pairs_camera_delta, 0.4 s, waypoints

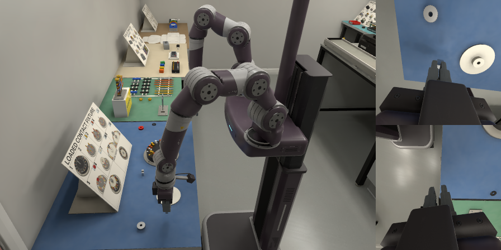R 35 -64 1441, 0 83 56, -97 14 -20, 14. L -77 301 985, -1 83 55, 1 -55 83, 7. Base. Camera 877, 0 -83 -56

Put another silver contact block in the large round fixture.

R: position x=+0 y=+0 z=+1 | L: position x=-27 y=-134 z=+95 rotation rx=+0.7 ry=+1.2 rz=+0.7 grip=-7 | base forward=+0 left=+0 turn_left=+0.0
